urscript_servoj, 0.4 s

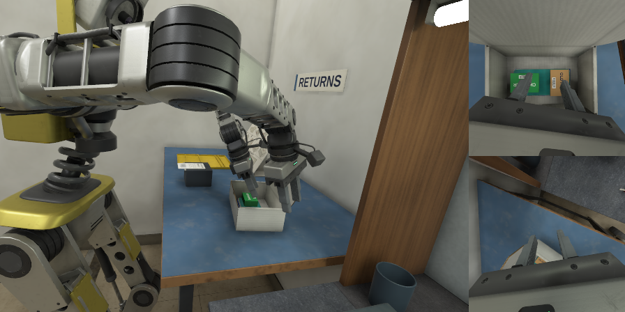R joints 99 26 -108 91 -97 64 -69, 533 -75 938, 31 10 -94, -63 -73 -28, 40. L joints 95 38 -117 114 52 -63 82, 473 142 874, 47 1 -88, -12 -99 -7, 57. Torso joints 410. Base. Camera 359 -588 1174, 5 97 -25, 99 -2 10
servoj([1.7264, 0.4565, -1.8763, 1.5956, -1.7005, 1.1094, -1.2095]) # right
rq_move(162) # right
servoj([1.6542, 0.6663, -2.0441, 1.9946, 0.9128, -1.1076, 1.4339]) # left
rq_move(124) # left
set_torso([0.410])
set_base([0.000, 0.000, 0.0000])

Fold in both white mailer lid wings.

servoj([1.6974, 0.2636, -1.7534, 1.1544, -1.4105, 1.3269, -0.9903]) # right
servoj([1.8876, 0.9464, -1.9846, 1.9497, 1.5686, -1.0878, 0.4140]) # left
set_base([0.000, 0.000, 0.0001])
